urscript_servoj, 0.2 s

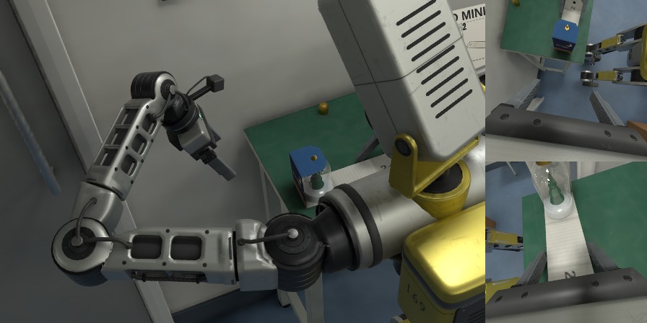R joints 94 58 -124 119 -70 25 -47, 365 -106 21, 7 68 -73, 99 -10 0, 79. L joints 100 69 -81 113 -61 89 -48, 371 223 223, -4 -42 -91, -100 9 0, 96. Torso joints 354. Base. Camera -425 404 1024, 68 -19 -71, -38 -92 -12
servoj([1.6391, 1.0189, -2.1587, 2.0838, -1.2207, 0.4385, -0.8142]) # right
rq_move(73) # right
servoj([1.7501, 1.2123, -1.4193, 1.9773, -1.0568, 1.5461, -0.8300]) # left
rq_move(32) # left
set_torso([0.354])
set_base([0.000, 0.000, 0.0000])

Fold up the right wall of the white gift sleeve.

servoj([1.7475, 0.9397, -2.1602, 2.1349, -1.4584, 0.5746, -0.4461]) # right
rq_move(97) # right
servoj([1.7498, 1.2122, -1.4194, 1.9762, -1.0568, 1.5460, -0.8307]) # left
rq_move(30) # left
set_base([0.000, 0.000, 0.0002])
